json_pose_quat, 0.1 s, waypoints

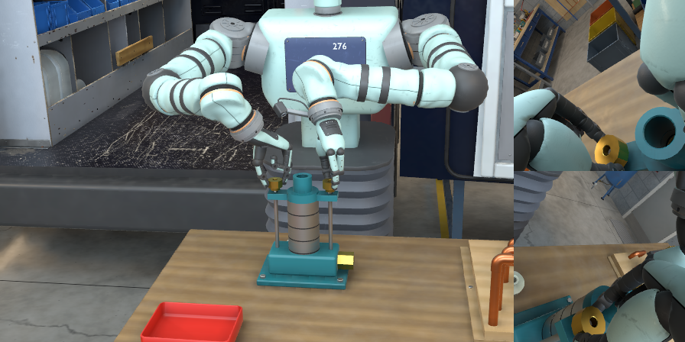R 505 -53 194, -1 0 -100, -47 88 0, 12, tips 13 22 104, 13 57 105, 5 38 53. L 503 52 195, 0 0 -100, -88 -47 0, 12, tips 11 -22 104, 12 -56 105, 6 -38 52. Base. Camera 1831 192 673, -93 -19 -32, -19 98 -4
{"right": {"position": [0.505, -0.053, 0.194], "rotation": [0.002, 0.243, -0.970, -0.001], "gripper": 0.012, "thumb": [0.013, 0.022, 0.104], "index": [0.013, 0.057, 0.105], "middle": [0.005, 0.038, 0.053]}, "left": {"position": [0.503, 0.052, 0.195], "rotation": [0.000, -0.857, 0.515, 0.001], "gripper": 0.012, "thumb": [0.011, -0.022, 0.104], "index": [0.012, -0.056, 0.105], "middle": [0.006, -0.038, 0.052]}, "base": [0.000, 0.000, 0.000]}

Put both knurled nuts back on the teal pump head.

{"right": {"position": [0.505, -0.054, 0.192], "gripper": 0.000, "thumb": [0.014, 0.038, 0.099], "index": [0.015, 0.041, 0.101], "middle": [0.005, 0.037, 0.053]}, "left": {"position": [0.503, 0.052, 0.194], "rotation": [-0.001, -0.857, 0.516, 0.001], "gripper": 0.000, "thumb": [0.014, -0.039, 0.099], "index": [0.015, -0.040, 0.100], "middle": [0.005, -0.037, 0.053]}}
